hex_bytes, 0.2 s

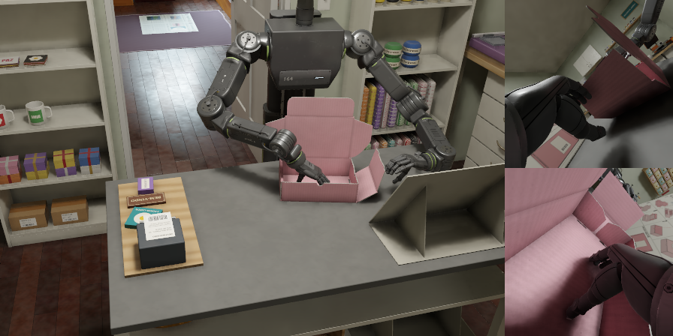R 207 961 1445, 2 100 -1, 100 -2 -6, 81, tips 13 -11 103, 17 89 104, 4 90 105, -10 90 102, -23 87 86. L 468 908 1452, -73 61 -32, 55 79 25, 53, tips 13 -6 104, 18 -72 105, 3 -71 105, -10 -73 102, -23 -75 91. Base. Camera 975, 1 52 85, 100 -1 0

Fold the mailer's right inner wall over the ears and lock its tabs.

80080080080080080000080080080080080080080080080080080080080080080089E7558FD8008008006BB8027DD80280082E80080081E80080082180A800800800800800800
